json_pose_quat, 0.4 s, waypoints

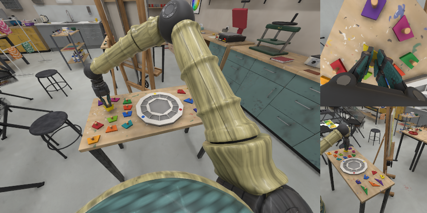R 774 111 862, 0 0 -100, 25 -97 0, 13. Base. Head -21 43. Camera 127 -29 1349, 68 -26 -68, -36 -93 0
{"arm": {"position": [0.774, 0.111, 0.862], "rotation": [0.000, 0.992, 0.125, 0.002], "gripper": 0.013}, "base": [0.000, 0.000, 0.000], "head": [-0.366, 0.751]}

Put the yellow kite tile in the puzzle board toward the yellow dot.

{"arm": {"position": [0.751, -0.032, 0.881], "rotation": [-0.003, 0.996, -0.086, 0.006], "gripper": 0.000}, "head": [-0.365, 0.751]}
